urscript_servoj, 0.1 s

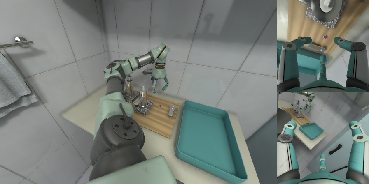R joints 18 52 44 125 -76 98 -139, 302 -285 405, 34 94 -7, 94 -33 6, 142, tips 0 -82 147, 71 41 147, -71 41 147. L joints 63 88 -47 90 -142 136 51, 346 607 192, 0 -2 -100, -17 99 -2, 69, tips 0 42 146, 37 -21 146, -37 -21 147. Torso joints 415. Base. Head 72 35. Camera 43 93 577, 25 77 -58, 95 -31 0
servoj([0.3078, 0.9107, 0.7633, 2.1857, -1.3327, 1.7065, -2.4226]) # right
rq_move(0) # right
set_thumb([0.000, -0.082, 0.147]) # right
set_index([0.071, 0.041, 0.147]) # right
set_middle([-0.071, 0.041, 0.147]) # right
servoj([1.1054, 1.5297, -0.8145, 1.5704, -2.4715, 2.3737, 0.8825]) # left
rq_move(132) # left
set_thumb([0.000, 0.042, 0.146]) # left
set_index([0.037, -0.021, 0.146]) # left
set_middle([-0.037, -0.021, 0.147]) # left
set_torso([0.415])
set_base([0.000, 0.000, 0.0000])
set_head([1.2588, 0.6151])

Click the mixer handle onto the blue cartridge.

servoj([0.3065, 0.9103, 0.7674, 2.1858, -1.3314, 1.7088, -2.4234]) # right
servoj([1.1257, 1.3582, -0.7985, 1.4905, -2.5928, 2.4106, 1.2452]) # left
rq_move(131) # left
set_index([0.037, -0.022, 0.146]) # left
set_middle([-0.037, -0.022, 0.147]) # left
